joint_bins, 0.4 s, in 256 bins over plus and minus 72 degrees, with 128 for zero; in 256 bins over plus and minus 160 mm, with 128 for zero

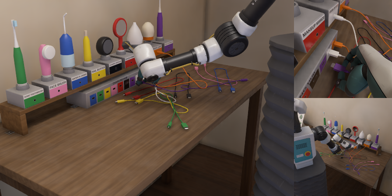R joints 11 31 61 -12 -92 150, 316 -633 24, 17 -41 -90, -88 -47 4, 5, tips 19 32 107, 19 59 108, 7 45 63, -11 44 55, -22 42 51. Torso joints 427. Base. Camera 881 655 533, -38 -84 -38, -91 42 -1

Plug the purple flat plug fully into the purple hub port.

129 128 127 128 129 128 0 127 122 132 127 133 134 128 128 128 128 128 128 128 128 127 128 128 128 128
